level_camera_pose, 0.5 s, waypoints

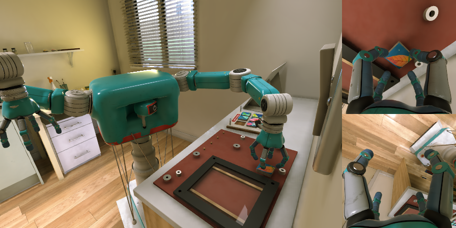R -446 239 469, 0 100 0, 87 0 49, 120, tips 0 -67 123, 66 0 123, 0 66 123, -66 0 123. L 311 419 507, 0 100 0, 69 0 73, 57, tips 0 35 123, 35 0 123, 0 -35 122, -35 0 123. Base. Camera 472, -3 38 92, 100 8 0
R389560367500600500587500549120t500500500i500500500m500500500r500500500 L578605377500600500569500573057t500500500i500500500m500500500r500500500 B500500500

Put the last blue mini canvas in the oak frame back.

L578611377500600499569500573046t500494500i494500500m500506500r507500500
